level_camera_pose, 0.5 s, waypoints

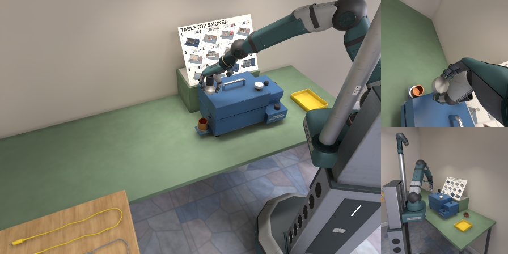R 69 669 947, 0 100 0, -90 0 43, 44, tips 15 17 124, 23 76 126, 5 76 125. Base. Camera 960, -2 69 72, 100 3 0
R517667487500600500410500543044t500500500i500500500m500500500 B500500500

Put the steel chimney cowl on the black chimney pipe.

R518656513500600500417500555029t502531491i498484497m500484495
